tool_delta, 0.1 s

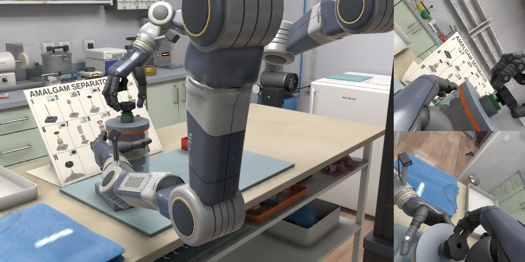R -173 251 1114, 1 100 0, -85 1 -53, 47, tips 15 16 125, 24 78 126, 6 77 125, -10 41 65, -21 39 59. L -182 336 1097, 39 -11 92, 92 0 -39, 96, tips 15 18 120, 21 -110 122, 4 -112 122, -12 -113 118, -28 -110 98. Base. Camera 515, 0 28 96, 100 0 0

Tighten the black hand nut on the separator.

R500501500499499458500t500500500i500499500m500500500r500499501l500500501 L500500500t500500499i500495498m500500500r499500500l500499500 B500500500
